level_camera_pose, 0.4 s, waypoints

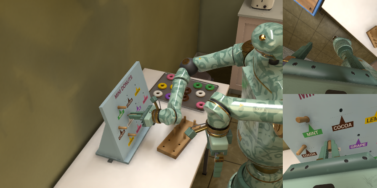R -83 1103 1314, -89 26 38, 40 0 92, 11. L 198 844 781, 0 100 0, -1 0 100, 110. Base. Camera 1279, -2 60 80, 100 4 0
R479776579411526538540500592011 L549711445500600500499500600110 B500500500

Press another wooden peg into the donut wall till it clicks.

R476777580411526538540500592001 L550711445
